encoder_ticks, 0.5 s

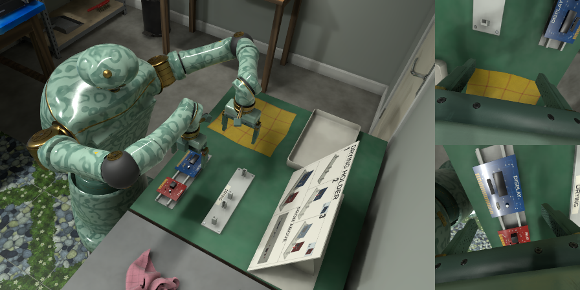R joints 133 2 -94 103 141 -98 33, 423 67 89, 0 0 -100, 99 10 0, 110. L joints 137 49 -97 109 -110 119 116, 521 224 141, 0 -1 -100, -99 -11 0, 104. Torso joints 118. Base. Camera 911 -545 1042, -35 56 -75, 81 58 6
3563,2066,975,3216,3652,931,2423,110,3605,2607,946,3288,798,3396,3371,104,118,0,0,2048

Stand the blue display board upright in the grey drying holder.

3526,2066,955,3236,3598,957,2425,100,3604,2536,953,3215,804,3403,3367,80,118,0,0,2048
